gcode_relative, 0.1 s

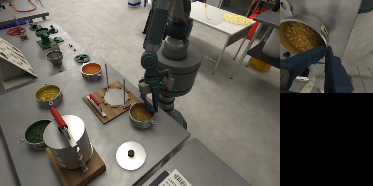R 460 184 63, 15 36 -92, -91 42 2, 3. Camera 922 469 707, -54 -45 -71, -67 74 5

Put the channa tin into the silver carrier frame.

G91 G1 X-3.2 Y-1.8 Z20.7 A0.0 B0.0 C0.0 S0.3
